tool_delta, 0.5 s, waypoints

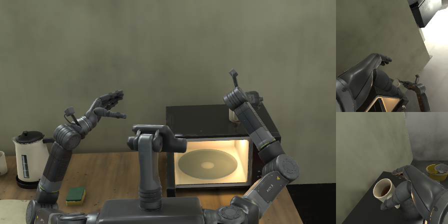R 285 663 1642, -20 50 84, 97 -1 24, 96, tips 15 -10 123, 21 102 125, 4 104 125, -12 105 122, -28 103 103. L -187 568 1405, 99 -5 15, 16 39 -91, 96, tips 15 12 123, 21 -106 124, 4 -106 125, -13 -107 122, -28 -104 102. Camera 1801, -1 39 92, 100 4 0

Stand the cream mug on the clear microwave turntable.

R496500542500500500500t500500500i500501500m500500500r500500500l500500500 L500500500500500500500
